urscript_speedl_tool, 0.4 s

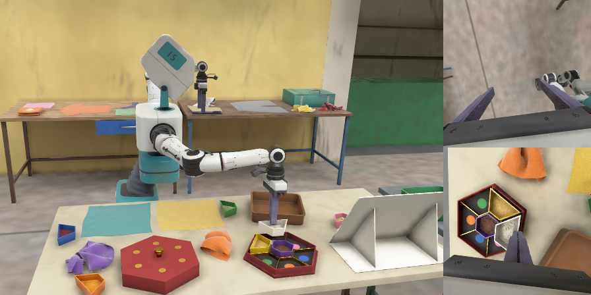R 221 715 1374, 2 100 -8, -22 9 97, 2. L -108 521 2440, 0 100 0, 21 0 -98, 128. Base. Camera 1606, 1 30 95, 100 -4 0

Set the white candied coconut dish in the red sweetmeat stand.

speedl(in_tool([-0.001, 0.003, 0.019, -0.01, -0.01, 0.02]), a=5) # right
rq_move(254) # right
speedl(in_tool([0.000, 0.000, 0.000, 0.00, 0.00, 0.00]), a=5) # left
rq_move(0) # left
set_base([0.000, 0.000, 0.000])
